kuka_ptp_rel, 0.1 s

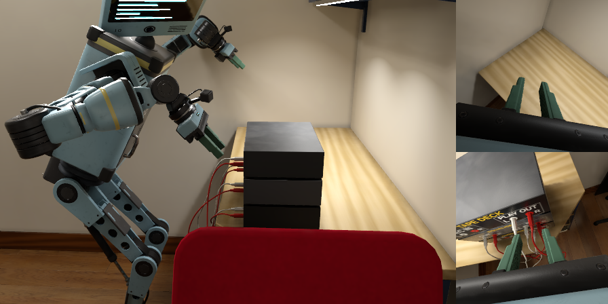R joints -40 68 82 139 -100 66 36, 388 -443 220, 64 9 -76, -6 -98 -17, 35. L joints 157 59 -100 138 -106 104 100, 450 307 348, 64 38 -66, 50 -86 -1, 26. Torso joints 391. Base. Camera 434 -1462 551, -2 95 -32, 100 2 -1

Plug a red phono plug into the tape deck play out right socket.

R: PTP_REL {A1 1.10, A2 -2.57, A3 2.42, A4 0.38, A5 3.06, A6 2.60, A7 -2.31}
R: GRIP(38.4)
